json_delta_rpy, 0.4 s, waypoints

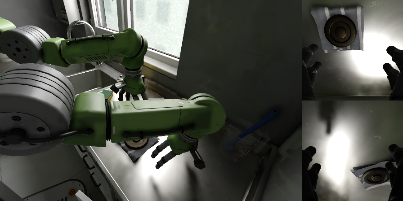R 610 -222 68, 2 25 -97, -100 4 -1, 126, tips 18 -72 147, 18 72 147, -18 72 147, -18 -72 147. L 540 -16 145, 0 0 -100, -27 96 0, 120, tips 18 68 146, 18 -68 147, -18 -68 146, -18 68 146. Camera 380 -439 513, 40 71 -59, 89 -46 5

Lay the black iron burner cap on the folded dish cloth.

{"done": true}
